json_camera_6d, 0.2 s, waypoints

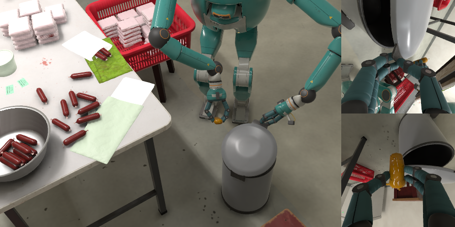R 221 25 1822, 9 97 21, 100 -10 1, 28, tips 0 -24 145, 12 19 146, -12 21 147. L 424 39 1798, -69 50 52, -66 -14 -74, 0, tips 0 6 141, 12 -10 147, -12 -5 144. Camera 1848, -8 -67 -74
{"right": {"position": [0.221, 0.025, 1.822], "rotation": [-0.029, -0.213, 0.977, 0.995, -0.097, 0.008], "gripper": 0.028, "thumb": [0.000, -0.024, 0.145], "index": [0.012, 0.019, 0.146], "middle": [-0.012, 0.021, 0.147]}, "left": {"position": [0.424, 0.039, 1.798], "rotation": [0.301, 0.853, -0.427, -0.661, -0.137, -0.738], "gripper": 0.000, "thumb": [0.000, 0.006, 0.141], "index": [0.012, -0.010, 0.147], "middle": [-0.012, -0.005, 0.144]}}

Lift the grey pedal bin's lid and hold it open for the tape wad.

{"right": {"position": [0.221, 0.025, 1.822], "rotation": [-0.029, -0.213, 0.977, 0.995, -0.097, 0.008], "gripper": 0.013, "thumb": [0.000, -0.011, 0.141], "index": [0.012, 0.011, 0.143], "middle": [-0.012, 0.011, 0.143]}, "left": {"position": [0.409, 0.027, 1.754], "rotation": [0.341, 0.883, -0.322, -0.711, 0.018, -0.703], "gripper": 0.000, "thumb": [0.000, -0.004, 0.136], "index": [0.012, 0.009, 0.138], "middle": [-0.012, -0.006, 0.145]}}
